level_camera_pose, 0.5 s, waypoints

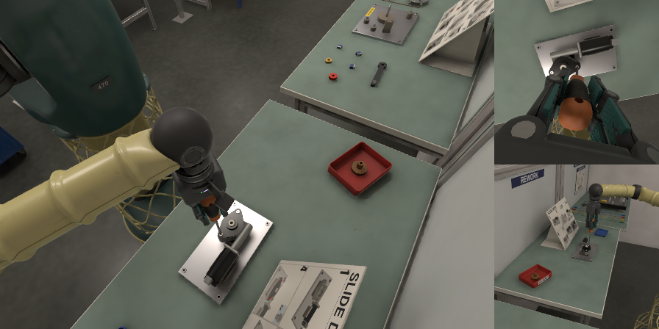R -118 532 254, -1 100 -1, -90 -1 -45, 30. Camera 746, -6 83 56, 100 8 0
R471633313499600499410499455030

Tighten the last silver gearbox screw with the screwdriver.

R470634313501600499415501552021
